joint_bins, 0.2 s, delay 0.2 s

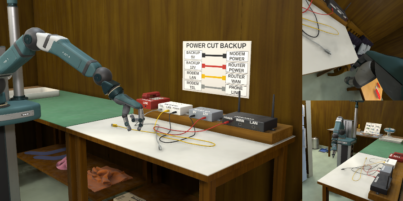R joints -23 47 74 16 -15, 731 285 118, 17 -10 -98, 82 56 8, 12, tips 16 28 124, 15 66 125, 6 43 74. Torso joints 575. Base. Camera 1710 -576 453, -71 69 -17, 70 72 -1

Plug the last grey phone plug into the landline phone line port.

120 148 96 140 127 30 128 128 128 128 128 128 128 128 128 128 128 128 128
